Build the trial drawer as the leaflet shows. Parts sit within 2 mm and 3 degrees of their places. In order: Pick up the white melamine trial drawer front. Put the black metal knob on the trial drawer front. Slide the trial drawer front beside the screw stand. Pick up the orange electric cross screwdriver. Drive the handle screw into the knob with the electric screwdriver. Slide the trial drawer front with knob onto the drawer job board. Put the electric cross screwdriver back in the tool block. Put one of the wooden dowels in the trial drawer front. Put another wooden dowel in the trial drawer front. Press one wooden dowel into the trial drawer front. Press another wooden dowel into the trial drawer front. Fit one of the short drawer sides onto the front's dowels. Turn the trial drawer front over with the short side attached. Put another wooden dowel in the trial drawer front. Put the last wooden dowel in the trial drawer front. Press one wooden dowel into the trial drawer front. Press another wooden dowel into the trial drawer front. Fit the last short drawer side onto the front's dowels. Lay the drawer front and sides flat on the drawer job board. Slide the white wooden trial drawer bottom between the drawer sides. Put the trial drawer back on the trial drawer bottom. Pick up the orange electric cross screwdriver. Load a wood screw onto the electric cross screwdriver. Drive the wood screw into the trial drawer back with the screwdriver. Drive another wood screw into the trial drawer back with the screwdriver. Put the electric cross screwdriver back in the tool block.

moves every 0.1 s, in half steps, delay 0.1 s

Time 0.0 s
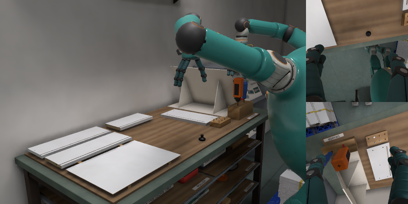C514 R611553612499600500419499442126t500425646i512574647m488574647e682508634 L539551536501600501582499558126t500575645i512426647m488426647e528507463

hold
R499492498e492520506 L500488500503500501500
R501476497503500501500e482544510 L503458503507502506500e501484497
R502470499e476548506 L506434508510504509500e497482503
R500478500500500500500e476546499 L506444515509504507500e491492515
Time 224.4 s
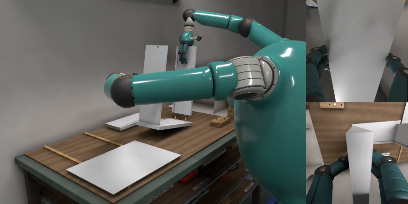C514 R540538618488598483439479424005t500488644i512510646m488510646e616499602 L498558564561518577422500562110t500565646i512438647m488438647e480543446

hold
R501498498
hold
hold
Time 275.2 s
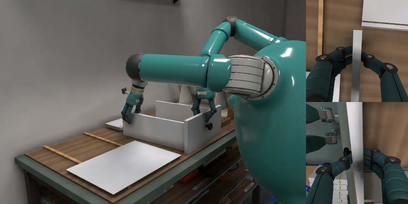C514 R552592537501600499422501562009t500489644i512515646m488515646e591497589 L470599564473594521563500578005t500511645i512488646m488488647e488530479

R508498503506494506500 L503474489500494497500
R509498506506494506500 L503472486500492497500
R510498513504488507500 L503470475499486499500
R513500521506480508500 L503470463499482496500
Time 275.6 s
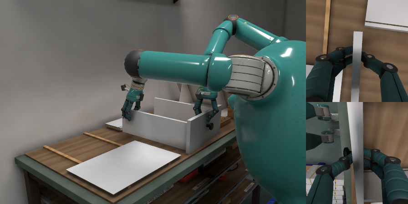C514 R554592538496600503419495558009t500489644i512515646m488515646e592496589 L471594561473594519558500581005t500511645i512488646m488488647e487527477

R511500528506476508500 L503472458497478494500m500528484
R510500532504474507500 L503476458496474493500
R507500538501474504500e540500525 L504486459497472492500
R503500542500472500500e541502527 L504494459497472492500
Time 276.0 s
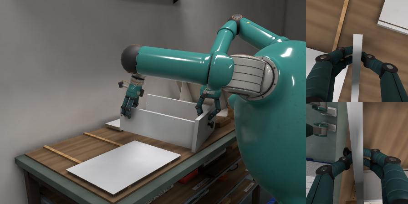C514 R556593544490599505410489542009t500489644i512515646m488515646e598495593 L471589552473595513542500591005t500511645i512488645m488488647e485523471

R502500547500470500500e541506524 L508496458497472492500
R500500548500470500500 L511496458497472492500
R497498548500470500500 L515496459497470492500
R497500548500470500500 L523498460499470490500
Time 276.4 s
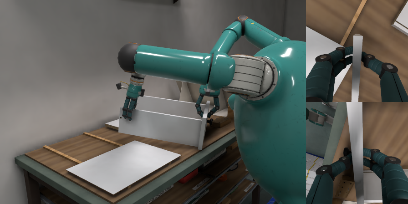C514 R557593554489599502403489522009t500489644i512515646m488515646e608496598 L472588543475597506522500598005t500511645i512488645m488488647e484521466

R497500551500468500500 L528498460499470490500e497488477
R497498551499468501500 L532496462499470490500
R496500550499468501500 L538496462500468489500
R496500550500468500500 L542500463500468489500
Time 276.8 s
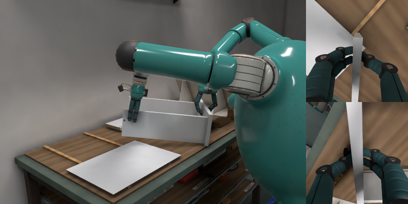C514 R557592565489599499401489498009t500489644i512515646m488515646e617499602 L477588533480598500498500600005t500511645i512488645m488488647e483519461

R499498547500468500500 L552498464501468490500i500522490m500529484
R503500542499468501500 L561496464501468490500
R506500540499466501500 L571496466503468489500
R507500538500468500500 L576498469504470490500
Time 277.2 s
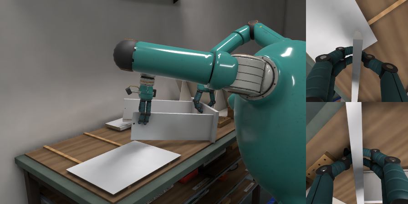C514 R557593575489599496404489475009t500489645i512515646m488515646e624502605 L488588525485599496474500597005t500511645i512488645m488488647e482518455

R506500537500468500500 L579498471504470490500e500490489
R504500535499468501500e520504503 L581496476506470489500e501488493
R504500533499470501500 L583496481506470489500
R503500531500470500500 L583500484504470490500
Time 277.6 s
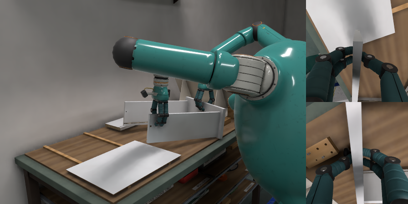C514 R560593584490599494413489453009t500488645i512515646m488515646e630504607 L505588518491600496452500588005t500511645i512488645m488488647e482516452

R501498527503470497500 L583508487506472491500
R499498524504472496500 L581514490507472490500
R497498520503474494500 L575516493506474491500
R499498516503476494500 L569516496507478493500
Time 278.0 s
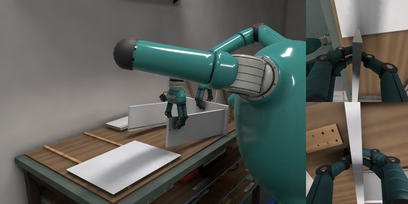C514 R561592590494600495424492435009t500488645i512514646m488515646e632505608 L521591514497600496434501575005t500511645i512488645m488488647e482517455

R497498511504478496500 L564516498507480493500m500529482e504508527
R496498507504482496500 L554516500506482494500e504506527
R494498500504488496500 L533514501
R493498493503496497500 L511512503
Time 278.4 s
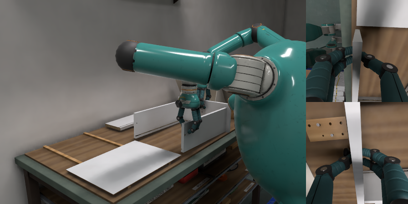C514 R561592594499600498434498425009t500488645i512514646m488515646e630506608 L533595512499600498424501566005t500511645i512488645m488488647e483519461

R493498490503500497500 L500512503
R493498490503500497500 L500510503
L501506504504500499500
hold
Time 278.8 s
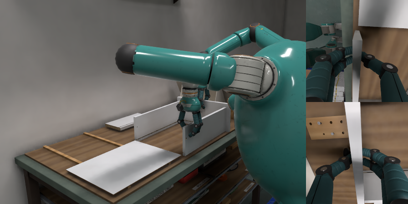C514 R560592593501600501435501424009t500488645i512514646m488515646e627505607 L533598511500600498424501565005t500511645i512488645m488489647e482521461

R499498493500500500500
hold
hold
Li500521490m500530482 E502500
E519499
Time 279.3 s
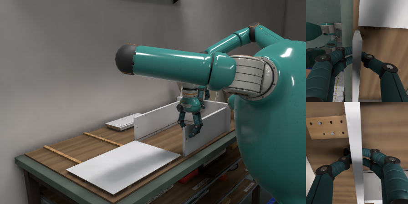C514 R560592593501600502435502424009t500488645i512514646m488515646e627505607 L533599511500600499424501565005t500511645i512488645m488489647e482522461

E548496
E581492
E603490
R498498494 E606489
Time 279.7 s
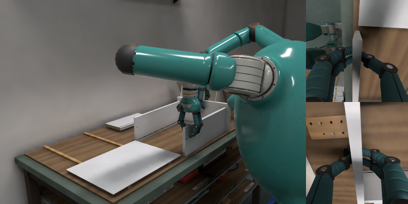C514 R560592593501600502435502424009t500488645i512514646m488515646e627505607 L533599511500600499424501565005t500511645i512488645m488489647e482522461

E588491
E556494
hold
hold
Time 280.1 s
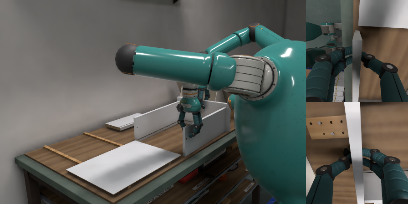C514 R560592593501600502435502424009t500488645i512514646m488515646e627505607 L533599511500600499424501565005t500511645i512488645m488489647e482522461

hold
hold
L501496506
hold
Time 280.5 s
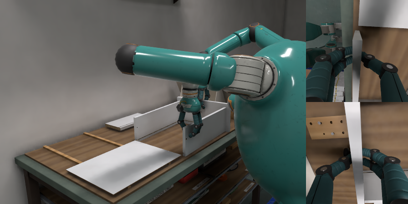C514 R560592593501600502435502424009t500488645i512514646m488515646e627505607 L533599511500600499424501565005t500511645i512488645m488489647e482522461

hold
Li500521491
hold
hold
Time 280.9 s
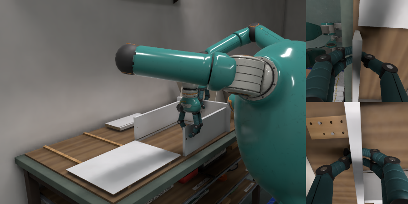C514 R560592593501600502435502424009t500488645i512514646m488515646e627505607 L533599511500600499424501565005t500511645i512488645m488489647e482521461

hold
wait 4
R500498490498502500500 L498498502
R501500486 L496500501502504500500
R503500481498504500500 L496500499
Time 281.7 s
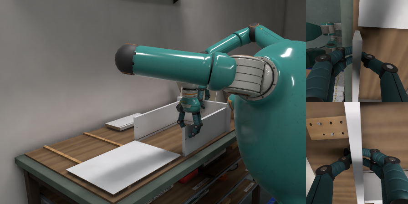C514 R560592593501600501434502425009t500488645i512515646m488515646e627505607 L533599511500600499424501565005t500511645i512488645m488489647e482522460

R503498481 L496500499504504499500
L498500500
Lt500471482m500531481
hold
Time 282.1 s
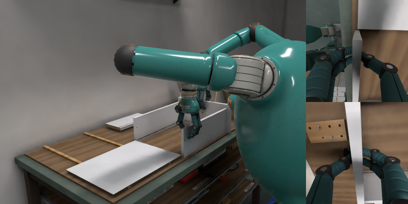C514 R561592591501600501433502426009t500488645i512515646m488515646e627505607 L532599510500600499426500567005t500511645i512488645m488489647e482522458

Rt500530482i500476488
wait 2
L501500506t500484492i500511496m500517492
Lt500499500i500501500m500501500
Lt500502500i500499500m500499500
Lt500503500i500498500m500498500
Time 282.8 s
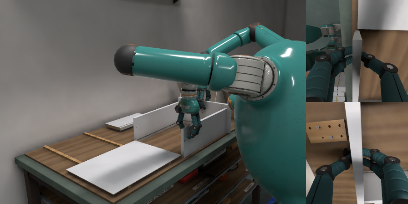C514 R561592591501600501433502426009t500488645i512514646m488515646e627505607 L532599510500600499426500567008t500512645i512487646m488487648e482522458

Lt500503499i500497499m500497499
Lt500508500i500492500m500491499
Lt500514500i500483500m500484498
Lt500513501i500485501m500487500
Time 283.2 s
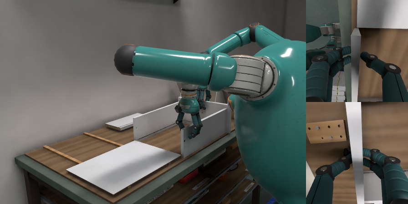C514 R561592591501600501433501425009t500488645i512515646m488515646e627505607 L532599511500600500426500567019t500517645i512481646m488482647e482522458

Li500493501m500492500
Lm500498500
L500480498t500502500
L500446500
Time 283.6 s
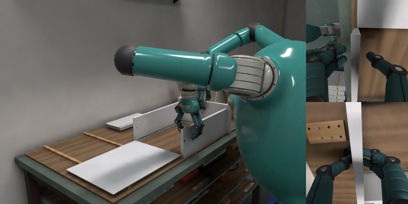C514 R560593590501600501433501425009t500488645i512515646m488515646e627505607 L532599510500600500426500567040t500528646i512471647m488472646e482522458

L484432493500508500500t500509500i500493500m500492500
L459442475502522500500t500510500i500490500m500490500
L433466460506538501500t500509500i500491500
L415494449508548501500e501494374
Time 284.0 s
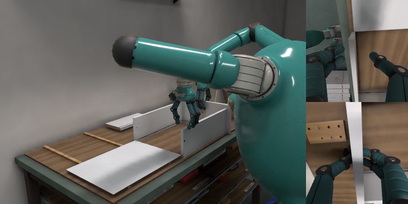C514 R560592590501600500433501425009t500488645i512515646m488515646e627505607 L526586507500600502434498575054t500536646i512465647m488465646e482515450

L404510445508552501500
L402512445510554500500
L404512445510554500500
L404512445509554502500
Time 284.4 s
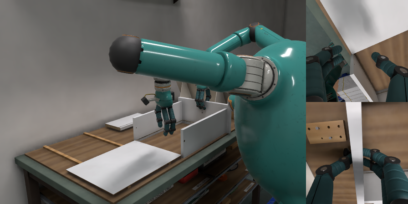C514 R560592590501600501433501425009t500488645i512515646m488515646e627505607 L505588496503600509468492594059t500539645i512462647m488462646e484515422

L404512445509554502500
L404512445511556502500
L404512445511556502500
L404512443508556501500
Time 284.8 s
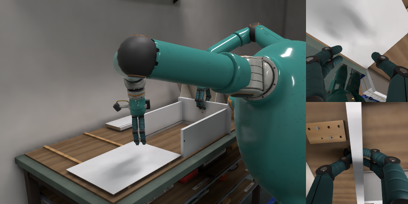C514 R560592590501600501433501425009t500488645i512515646m488515646e627505607 L484590484507599516508484598060t500539645i512462647m488462646e491516404

L404512445508554501500
L404512445511554502500
L407518448511552502500e495508505
L418528454508548501500e487512517
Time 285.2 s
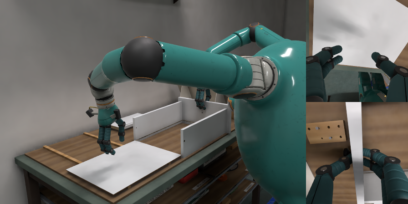C514 R560592590501600501433501425009t500488645i512515646m488515646e627505607 L463593472514597519546477586060t500539645i512462647m488462646e494517399

L441540466504536501500
L472556483502518502500
L493548495
hold
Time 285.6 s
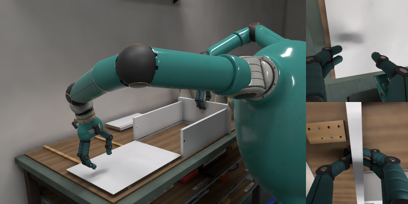C514 R560593590501600501433501425009t500488645i512515646m488515646e627505607 L453603466518596520563473573060t500539645i512462647m488462646e491520403

L502504500
hold
L500500500
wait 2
L498500500
hold
